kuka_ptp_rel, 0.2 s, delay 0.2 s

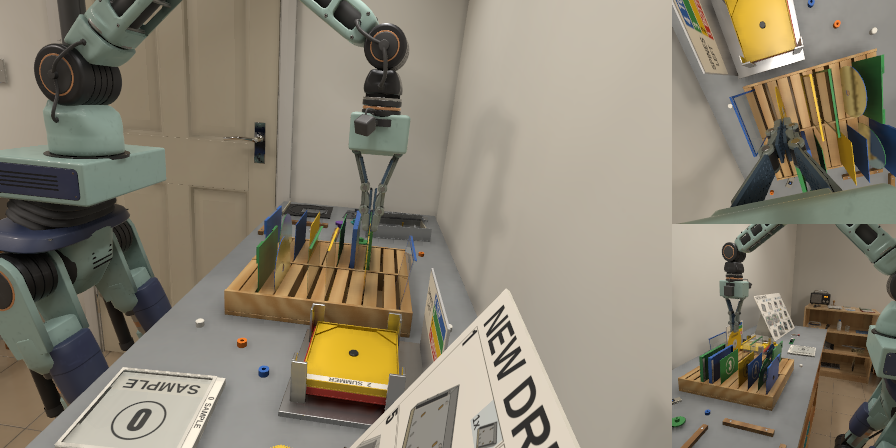R joints 4 43 -1 81 1 56 -96, 608 -52 979, 0 0 -100, -100 -2 0, 0. Torso joints 410. Base. Camera 628 -742 1178, -11 95 -29, 99 14 7

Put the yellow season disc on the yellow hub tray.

PTP_REL {A1 0.23, A2 -2.54, A3 -1.63, A4 -2.17, A5 3.21, A6 4.93, A7 4.56}
GRIP(0.0)
